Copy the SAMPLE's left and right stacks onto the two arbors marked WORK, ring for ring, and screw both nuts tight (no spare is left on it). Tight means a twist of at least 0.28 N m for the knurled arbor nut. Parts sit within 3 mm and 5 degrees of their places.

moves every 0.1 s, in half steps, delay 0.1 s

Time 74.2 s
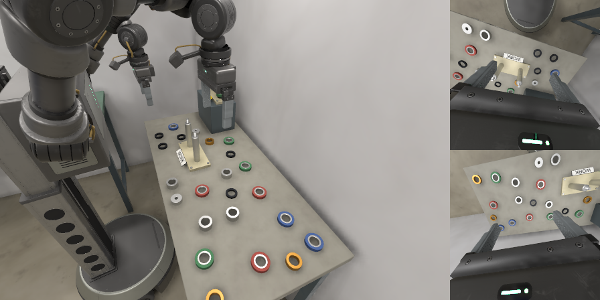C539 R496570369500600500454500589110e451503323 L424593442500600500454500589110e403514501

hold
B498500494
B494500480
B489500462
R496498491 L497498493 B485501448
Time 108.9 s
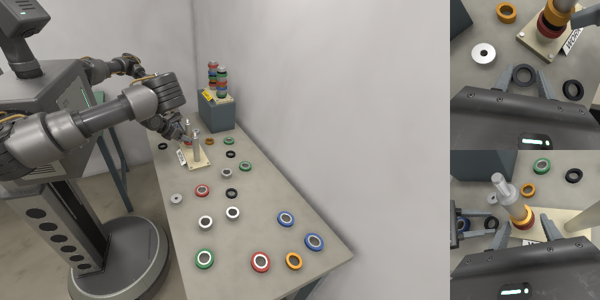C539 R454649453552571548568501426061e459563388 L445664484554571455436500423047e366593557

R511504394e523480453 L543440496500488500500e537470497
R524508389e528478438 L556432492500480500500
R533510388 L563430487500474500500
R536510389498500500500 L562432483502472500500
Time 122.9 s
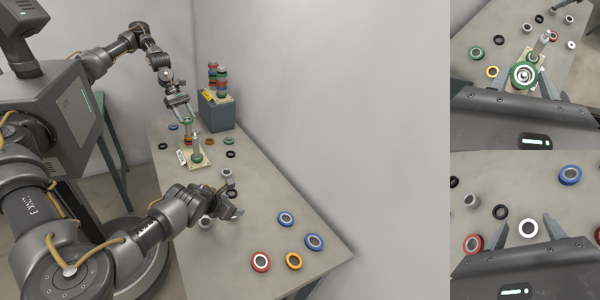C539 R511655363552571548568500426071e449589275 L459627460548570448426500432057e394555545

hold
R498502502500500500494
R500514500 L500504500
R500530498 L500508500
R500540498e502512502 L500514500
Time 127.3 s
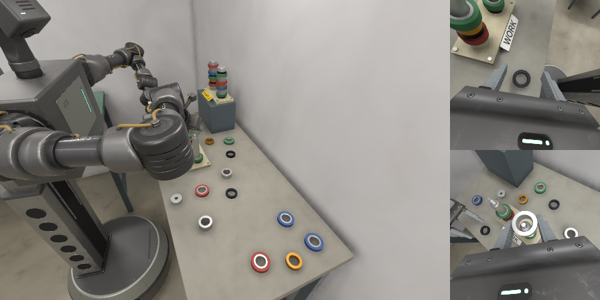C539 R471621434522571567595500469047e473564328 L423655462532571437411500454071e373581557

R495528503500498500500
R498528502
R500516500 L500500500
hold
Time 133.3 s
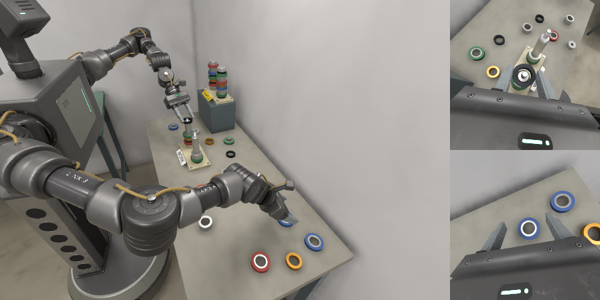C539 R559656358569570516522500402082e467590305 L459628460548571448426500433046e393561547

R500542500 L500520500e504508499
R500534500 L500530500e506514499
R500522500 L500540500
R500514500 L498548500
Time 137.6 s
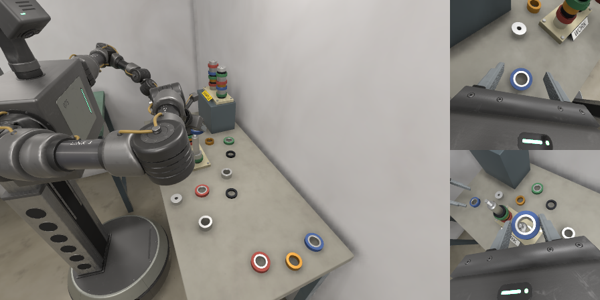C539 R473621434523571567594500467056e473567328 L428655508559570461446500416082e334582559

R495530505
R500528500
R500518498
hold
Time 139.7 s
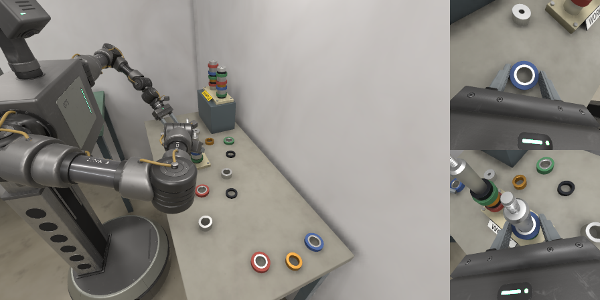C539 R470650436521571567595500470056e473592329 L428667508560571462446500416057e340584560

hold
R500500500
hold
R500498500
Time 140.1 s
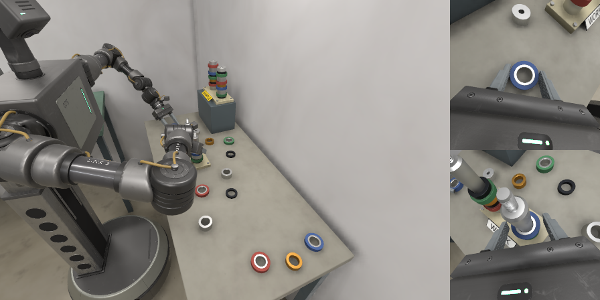C539 R470651436522571567595500470071e473593329 L428667508560571462446500416057e340584560

hold
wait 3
R498496489
R496490477
R499486461500502500500
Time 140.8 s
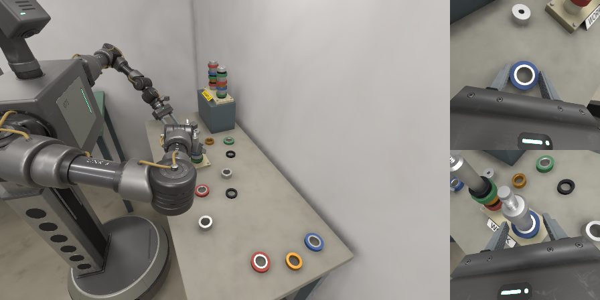C539 R470650434522571567595500470071e473592328 L428667508560571462446500416057e340584560

R505486448500506500500 L500500498
R523490431500512500500 L501492496
R539494418500518500500 L503480492
R553500410500524500500e479490417 L511464484
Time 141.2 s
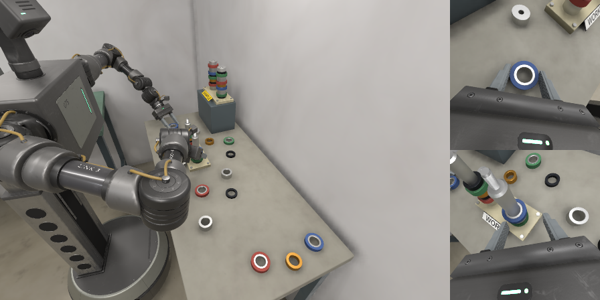C539 R474648419527571565592500462071e470590313 L428665508560571462446500416057e339583560

R563506408500530500500e475492422 L517454473500502500500
R573510410500532500500e472498428 L525444462500506500500
R577512412500532500500e471502436 L533438451500508500500e538492503
R579512415500532500500e474500444 L538436446500508500500
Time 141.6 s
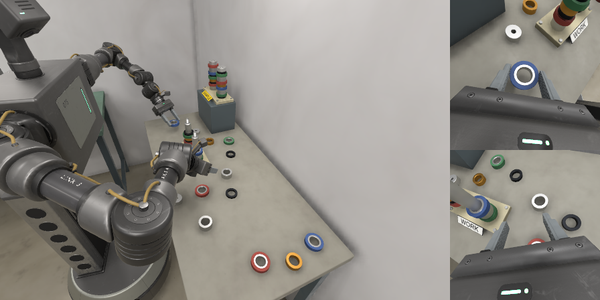C539 R489649400541571557581500442071e464589297 L433654500558571460443500418057e344581560

R578510417500532500500 L539438444500508500500
R579510415500532500500 L539434444500510500500
R579510415500532500500 L537434444500512500500
R579510415500532500500 L539436444500510500500
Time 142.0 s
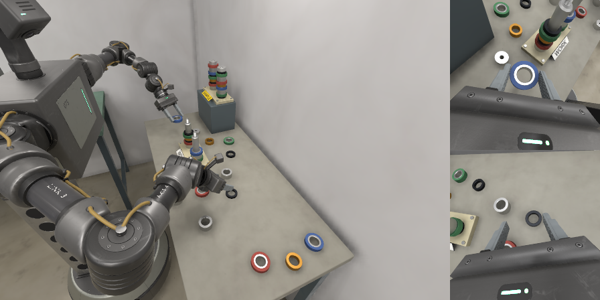C539 R506652381553571546565500424071e459589288 L441640488555571456438500422057e358577560

R577508414500532500500 L539438444500510500500e573458489
R577508412500534500500 L539438444500510500500e574454483
R575506412500534498500 L537438444500510500500e571454478
R575508412498532500500 L537446444500510500500e570460474
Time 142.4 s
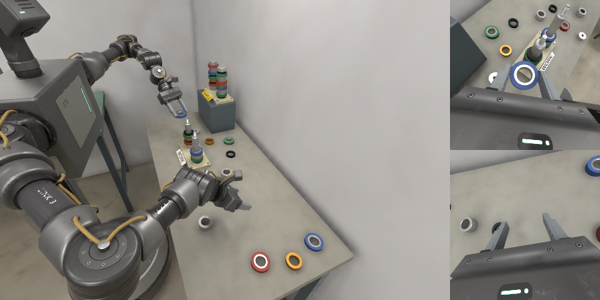C539 R523654363563571532545501411071e455590283 L450627476552571452432500426057e374568556

R575502412498532500500 L537452444500510498500e566462473
R573504414500532500500 L532470449498508498500
R573504412500532498500 L525484454498506500500
R573502412498532498500 L519500463500506500500
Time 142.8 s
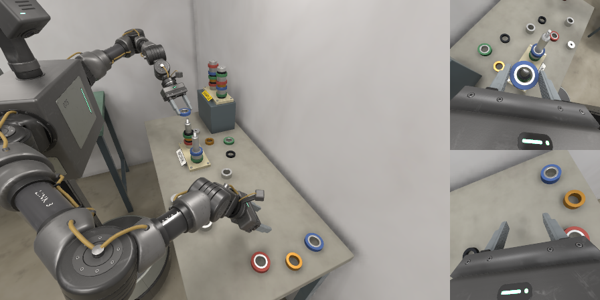C539 R537655346568571519526501403071e455589282 L456620466549571449428500430057e384563552

R571500413498532500500 L516510470
R566502418500530500500e513494517 L509518481
R558502429500526500500 L504524491498502500500
R542498447498520500500 L500526498
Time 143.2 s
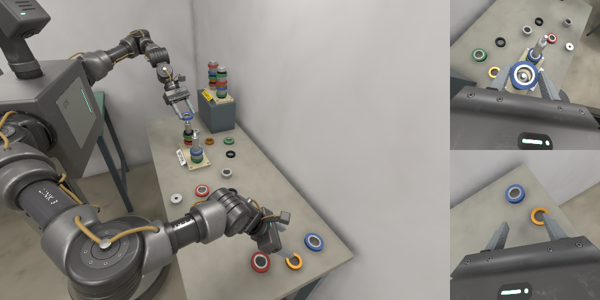C539 R552655328570571503504500400071e457589285 L459623460548571448427500432057e392563548

R526498468498514500500 L500524500500500500500
R513500486 L498516500
L498506500
hold
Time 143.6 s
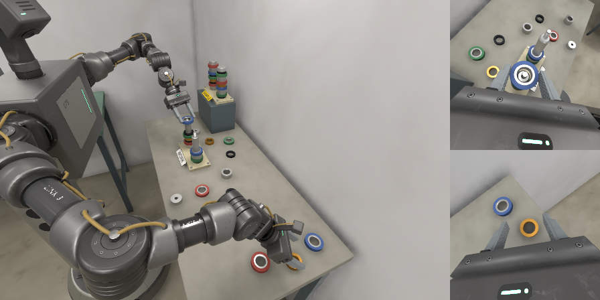C539 R557655321570571497496500400071e459589288 L459627460548571448426500432057e393567548

hold
hold
R500500500
R500508498500500500494 L500502500
R500522498 L500504498
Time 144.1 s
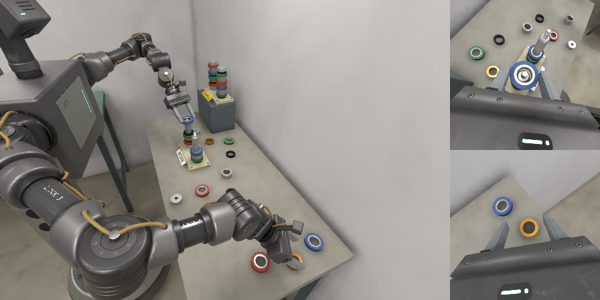C539 R557655321570571497496500400071e459589288 L459627460548571448426500432057e393567548

R500536500 L500510498
R500542500 L500518500
R500538500 L500524500
R498528500 L500530500e502514502
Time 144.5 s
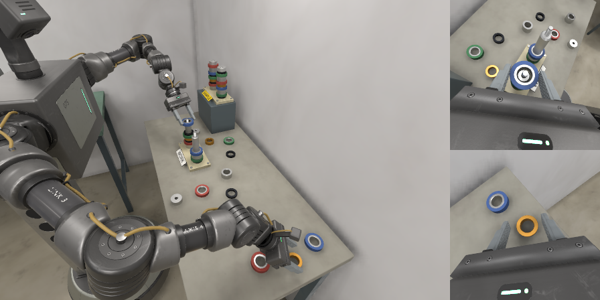C539 R557663321570571497496500400065e459593289 L459630460548571448426500433057e394568548

R498518500 L500534500
R500510500 L500538500
R500504500 L500536502
R500502500 L500524502
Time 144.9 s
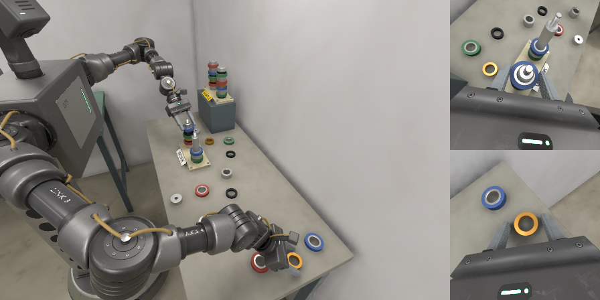C539 R557667321570571497496500400065e459595290 L459638460548571448426500432057e395572548

R500500500500500498472 L498512500
R500500500 L498508500
L500504500500500500514
hold
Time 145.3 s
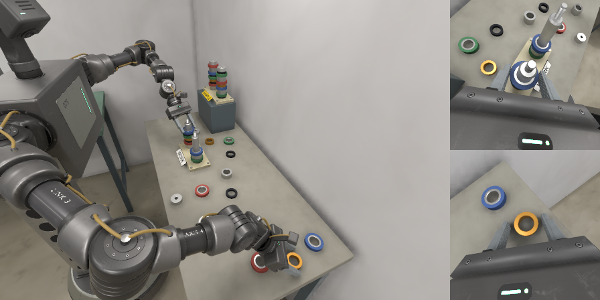C539 R557667321571570497496500400058e459595289 L459641460548571448426500432057e395575548

hold
hold
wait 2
R497490504 L500490500
R495478507 L500480500
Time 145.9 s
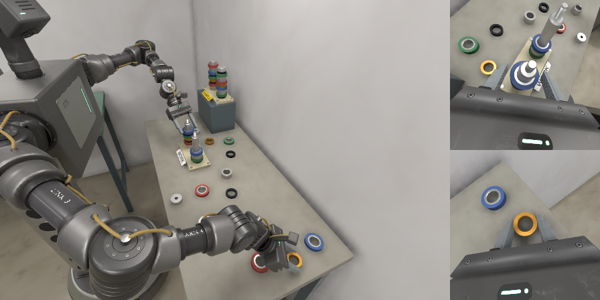C539 R557667321571570497496500400046e459595289 L459641460548571448426500432071e395575548

R487464514500498500500 L498470500
R479454527500494500500 L498460500500496500500
R463448548500488500500 L500452500500494500500
R449446568500482500500 L500448500500490500500
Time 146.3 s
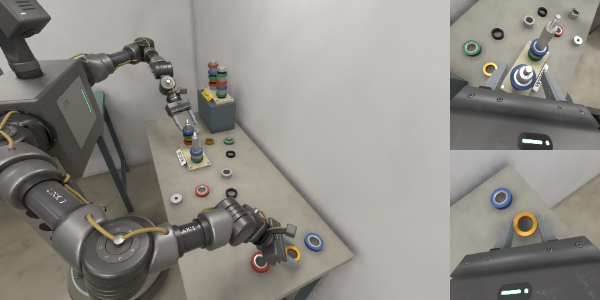C539 R553659326571570499499500400046e457591286 L459634460549571449428500431071e394570548

R441448579500476502500 L500446500500486500500e499454496
R438454584502472502500 L500446502500484500500e499448492
R436458586502470500500 L500446502500484500500
R433460589500468500500 L500446500500482500500
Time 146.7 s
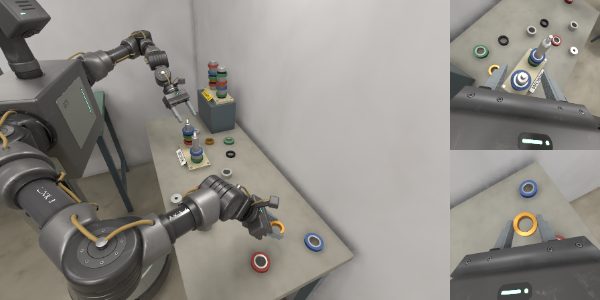C539 R542650340570571510514500401046e456587284 L459624460553570453434500425071e394562547

R433462589500468500500e506476503 L500448500500484500500
R433464589500468500500 L500456500502486500500
R433466591500468502500 L500468500502488500500
R432466593500470502500 L500478500500492500500
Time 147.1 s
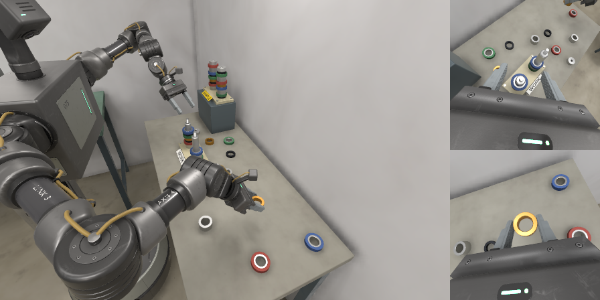C539 R526641362566570527539500408046e458582285 L459612460559571460444500417071e394551543

R433466591500470500500
R431466591500468500500
R431466591500468500500 L500500500
R431468589502470500500e523478539
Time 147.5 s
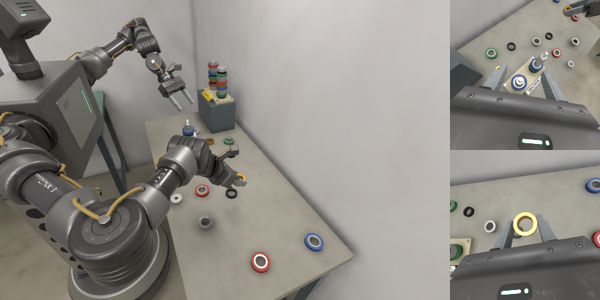C539 R512634381558571541559499419046e462579292 L459610461560571462446500416071e394550543

R431470589502470500500e524472545
R431468589500470500500e525474553
R431470591500468502500e524480557
R431470591500468502500e523482561
